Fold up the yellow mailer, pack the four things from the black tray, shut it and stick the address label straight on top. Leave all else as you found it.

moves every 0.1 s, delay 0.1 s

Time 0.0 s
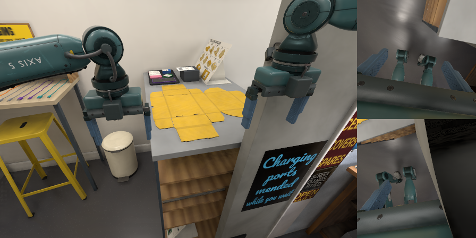C533 R553555327499600501598500518110e605496272 L466567325500600500598500517110e403522283 E490532

hold
E510505
E534518
E568536
E600553
E619563
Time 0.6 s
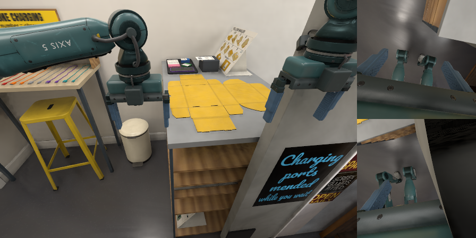C538 R568553318500600501600500502110e611494256 L482565329500600500600500502110e413520298 E499537

E621563
E604554
E571537
hold
hold
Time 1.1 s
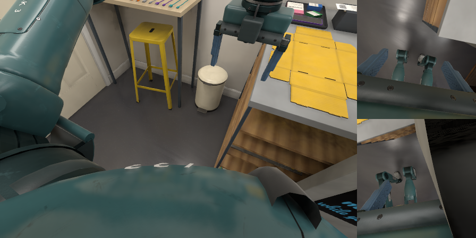C554 R605546273500600501587500451110e611487197 L537559327501600500587500451110e462514335 E530553

hold
hold
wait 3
B500501499
B500503497
B500506493
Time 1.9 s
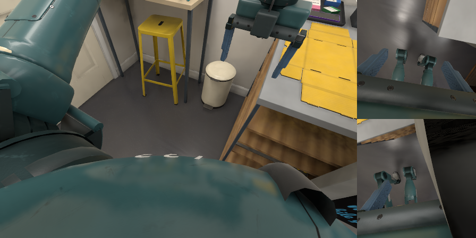C555 R606546269500600501586500448110e610487194 L540558326501600500585500448110e465513336 E531554

B500509489
B500512486
B499515483
B499518480
B499520477
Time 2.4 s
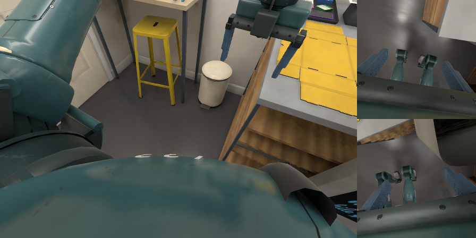C555 R606546269500600501586500448110e610487195 L540558326500600500585500448110e465513335 E531554

B500523475
B500525472
B500528469
B500530466
B500532464
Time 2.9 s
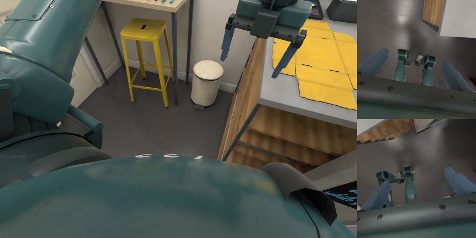C555 R606546269500600501586500448110e611487195 L540558326500600500585500448110e465513335 E531554

B500534461
B500535460
B500537458
B500538457
B500540455
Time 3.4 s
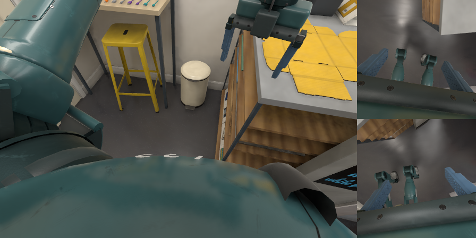C555 R606546269500600501586500448110e612487195 L540558326500600500585500448110e465513335 E531554

B500541454
B500541453
B500541453
B500542453
B500542453
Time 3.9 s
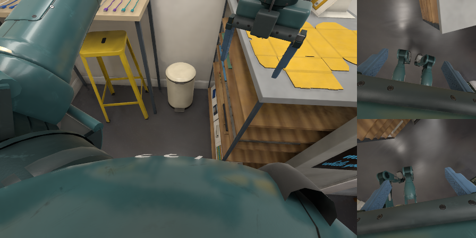C555 R606546269500600501586500448110e612487195 L540558326500600500585500448110e465513335 E531554

B500542452
B500541453
B500541454
B500540455
B500539456
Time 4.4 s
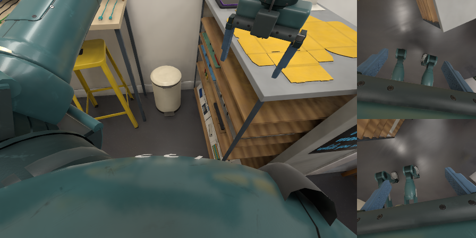C555 R606546269500600501586500448110e610487194 L540558326501600500585500448110e465513336 E531554

B500537457
B500536459
B500534461
B500533463
B500531465
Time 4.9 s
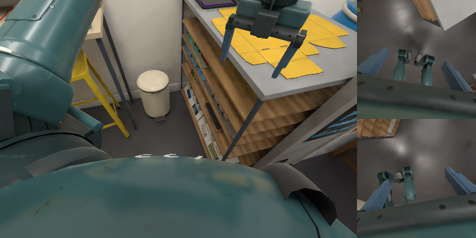C555 R606546269500600501586500448110e611487195 L540558326501600500585500448110e465513335 E531554

B500529467
B500527470
B499524473
B499522475
B499519478
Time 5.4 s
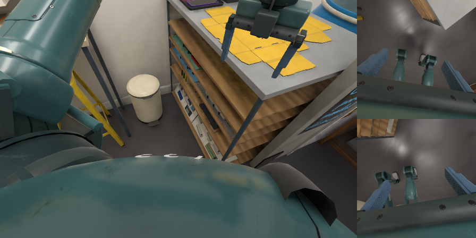C555 R606546269500600501586500448110e611487195 L540558326501600500585500448110e465513335 E531554

B500516482
B500513485
B500510488
B500508491
B500505495
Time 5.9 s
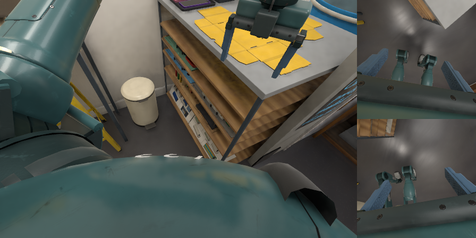C555 R606546269500600501586500448110e610487194 L540558326501600500585500448110e465513336 E531554

hold
B500502499
B501504497
B503507495
B504510493
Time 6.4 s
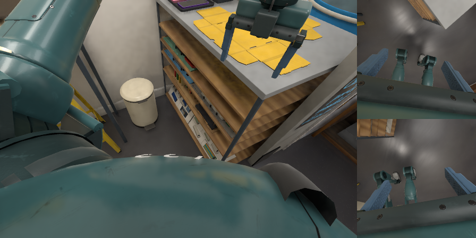C555 R606546269500600501586500448110e610487194 L540558326501600500585500448110e465513336 E531554

B505513491
B506516489
B508519487
B509521486
B509523484
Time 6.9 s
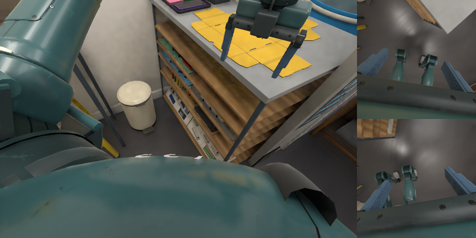C555 R606546269500600501586500448110e610487194 L540558326501600500585500448110e465513335 E531554

B510526483
B511529481
B512530480
B513532478
B514534477
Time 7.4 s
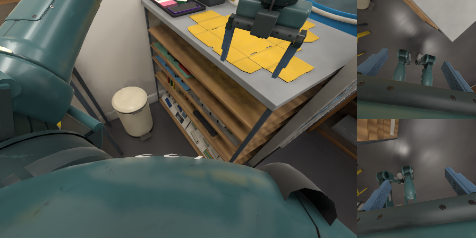C555 R606546269500600501586500448110e611487194 L540558326501600500585500448110e465513334 E531554

B515536475
B515536475
B515538474
B516539474
B516540473
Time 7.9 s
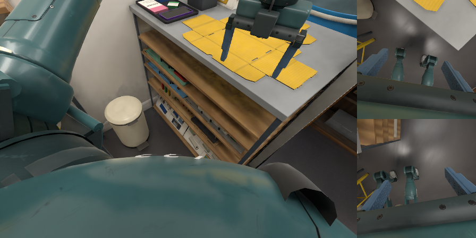C555 R606546269500600501586500448110e611487194 L540558326500600500585500448110e465513334 E531554

B517540472
B517541472
B517542472
B517542472
B517541471
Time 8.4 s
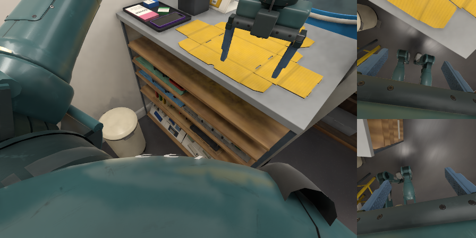C555 R606546269500600501586500448110e610487194 L540558326501600500585500448110e465513336 E531554

B517540472
B516540473
B516540473
B516539474
B516538474
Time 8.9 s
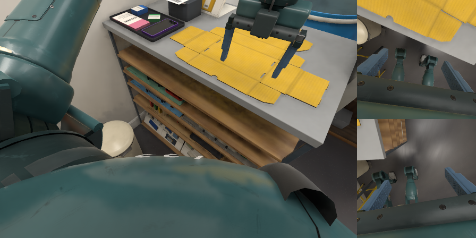C555 R606546269500600501586500448110e611487194 L540558326501600500585500448110e466513334 E531554

B515536475
B513534477
B513532478
B512531479
B512529480
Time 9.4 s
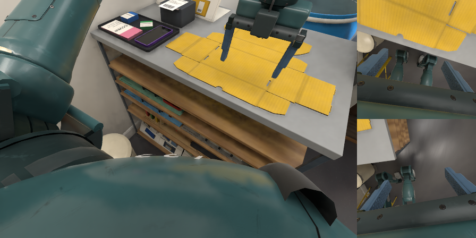C555 R606546269500600501586500448110e611487194 L540558326501600500585500448110e465513334 E531554

B511527482
B510524484
B509522485
B507519487
B506517488
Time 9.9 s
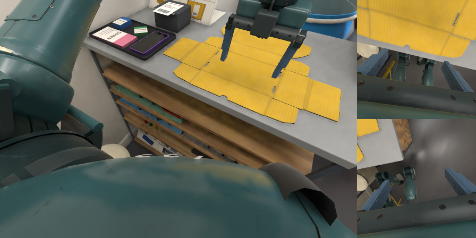C555 R606546269500600501586500448110e610487194 L540558326501600500585500448110e465513335 E531554

B505514490
B505511492
B504508495
B502506497
hold
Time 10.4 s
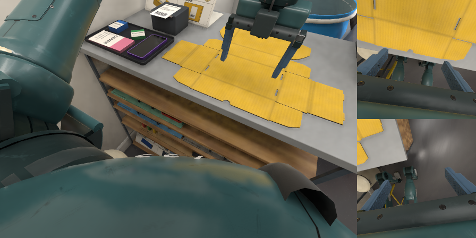C555 R606546269500600501586500448110e610487194 L540558326501600500585500448110e465513336 E531554

hold
hold
hold
hold
hold
R500497500e500497500 L500497500e500497500
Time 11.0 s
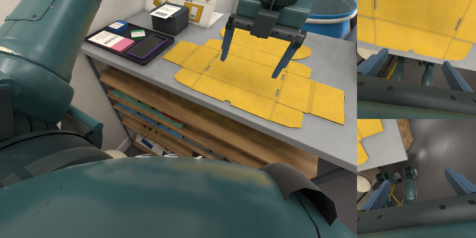C555 R606546269500600501586500448110e610487194 L540558326501600500585500448110e465513336 E531554

R500490500e500490500 L500490500e500490500
R500482500e500482500 L500482500e500482500
R500475500e499477500 L500475500e500477500
R500472500e499476500 L500472500e500475499
R500474500e499477500 L500474500e500476499
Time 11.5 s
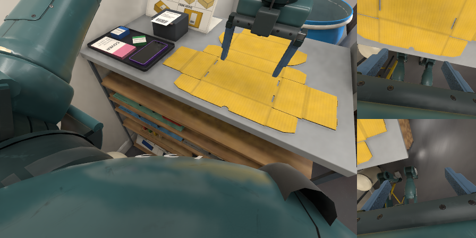C555 R606545269500600501585500448110e609488194 L540557326501600500585499448110e465514336 E531554

R500478500e500479500 L500478500e500479500
R500479500e500479500 L500479500e500479500
R500480500e500479500 L500480500e500479500
R500481500e500479500 L500480499e500479500
R500482500e501479500 L500481500e500480500
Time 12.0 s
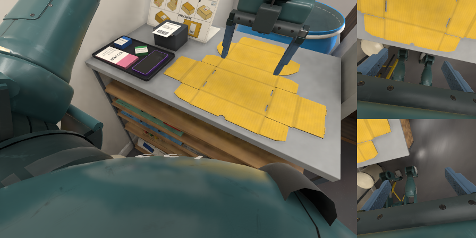C555 R606544269500600501585500448110e609487194 L540557326501600500585500448110e465514336 E531554

R500485500e502481500 L500485500e500482501
Re501489500 Le500490501
hold
hold
hold
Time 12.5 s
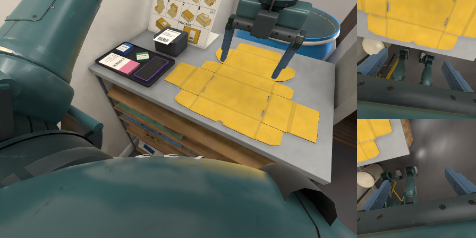C555 R606546269500600501586500448110e609487194 L540558326500600500585500448110e465513336 E531554

hold
R500499500 E499500
E484493
E456481
E425467
E408459
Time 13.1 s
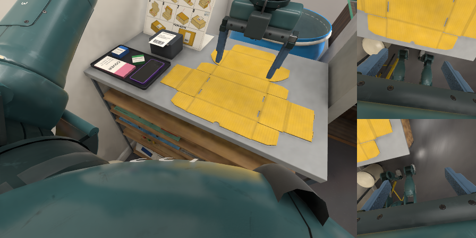C553 R602547279500600501590500456110e612488204 L531559328501600500590500456110e456514332 E526552

E414462
E440473
hold
hold
hold
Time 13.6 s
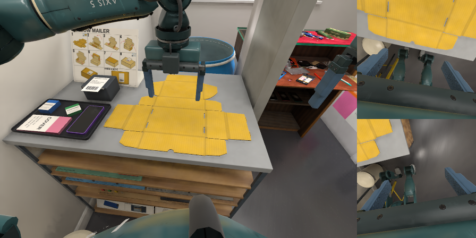C544 R580550309500600501599500489110e614491241 L496562332501600500599500488110e423518310 E507543

hold
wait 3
R500500501
R500500502501499500500
R500501504503498500500
R500501507505497501500e501499497
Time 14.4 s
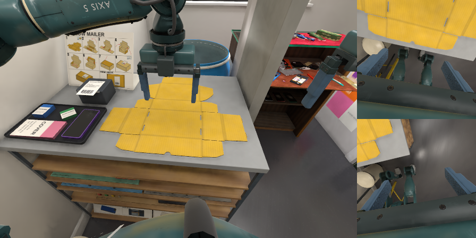C544 R578550310500600502600500491110e614491243 L494563331501600500599500490110e422518309 E506543

R500501510507496501500e500498496
R500501512508495501500e500498496
R499501514510494501500e501500495
R499501517512492501500e501500495
R499499519514491500500e500499494
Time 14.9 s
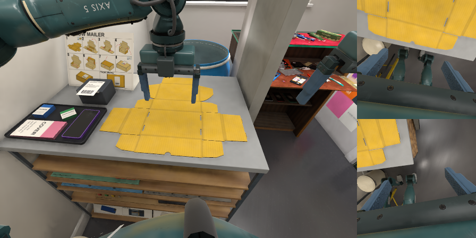C544 R578551316497599516600503500110e614491241 L494563331500600500599500490110e422518309 E506543

R499497521515490500500e501499493
R499496523517488499500e501499492
R498494524518487499500e501500492
R497491524520486498500e501500491
R496488523521485498500e502500490
